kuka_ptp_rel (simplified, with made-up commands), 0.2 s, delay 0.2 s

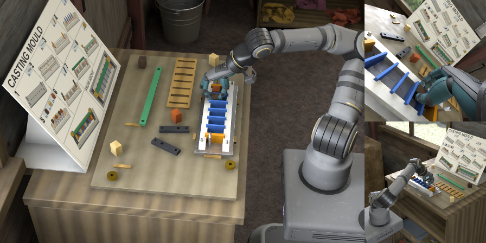R joints 115 61 127 126 -63 65 32, 388 -104 60, 2 0 -100, 100 -9 2, 17, tips 12 24 104, 20 53 106, 5 55 104. Torso joints 359. Base. Camera 360 1114 1112, 7 -72 -69, -100 -9 -1

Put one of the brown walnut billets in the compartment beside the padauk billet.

GRIP(31.5)
SET_thumb({thumb_x -0.1, thumb_y -4.6, thumb_z 0.0})
SET_index({index_x 0.0, index_y 7.0, index_z 0.0})
SET_middle({middle_x 0.0, middle_y 4.6, middle_z 0.6})
